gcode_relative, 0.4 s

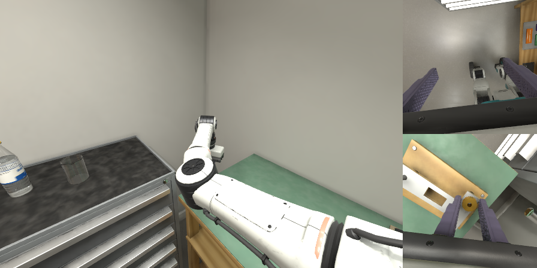R 568 -444 74, 0 0 -100, 89 45 0, 34. L 409 163 319, 0 0 -100, 0 -100 0, 128. Base. Head -40 25. Camera 141 -59 561, 70 -58 -42, -64 -77 0

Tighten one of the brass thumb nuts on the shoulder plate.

T1 G91 G1 X-0.3 Y-0.3 Z0.1 A0.0 B0.0 C-2.0 S0.3
